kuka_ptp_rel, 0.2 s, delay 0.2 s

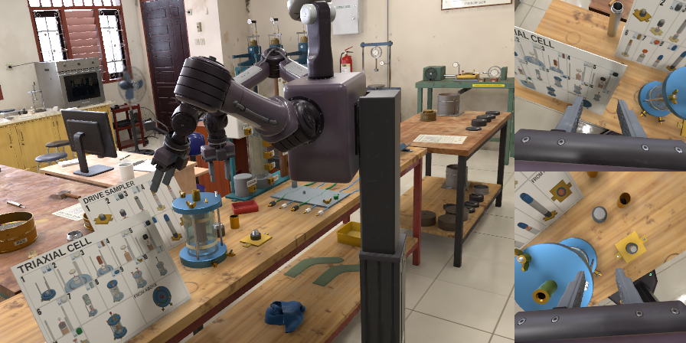R joints 117 28 -119 106 -71 14 29, 476 -132 274, 6 -7 -100, -70 -71 0, 44. L joints -25 120 39 135 -65 -2 -22, 457 248 376, 50 0 -87, 0 -100 0, 50. Torso joints 813. Base. Camera -298 1284 759, 39 -88 -28, -92 -38 -8

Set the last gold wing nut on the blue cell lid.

R: PTP_REL {A1 0.95, A2 6.72, A3 -4.43, A4 3.13, A5 0.91, A6 -4.35, A7 -4.07}
R: GRIP(52.2)
L: PTP_REL {A1 -0.08, A2 -0.06, A3 -0.08, A4 -0.01, A5 0.06, A6 -0.12, A7 -0.07}
